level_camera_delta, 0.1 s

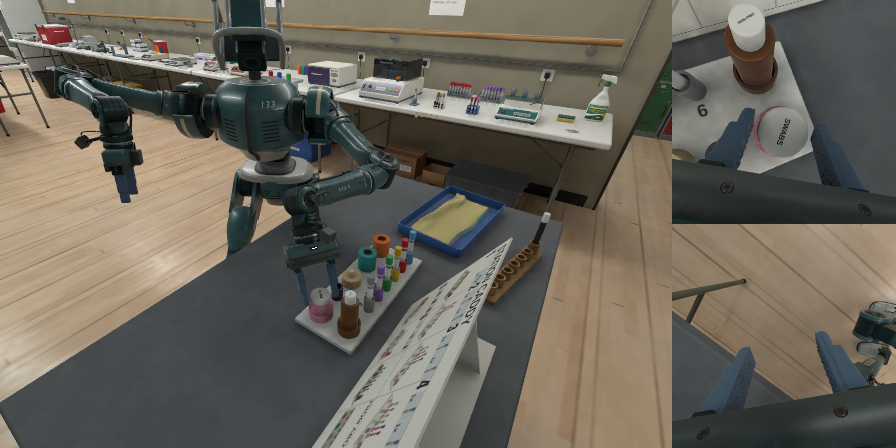R -535 420 779, -1 98 -18, -26 17 95, 60. L -27 526 525, 20 85 -48, -93 1 -38, 56. Base. Camera 1333, 1 55 84, 100 -1 0

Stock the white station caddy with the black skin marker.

L498480504 B500500500
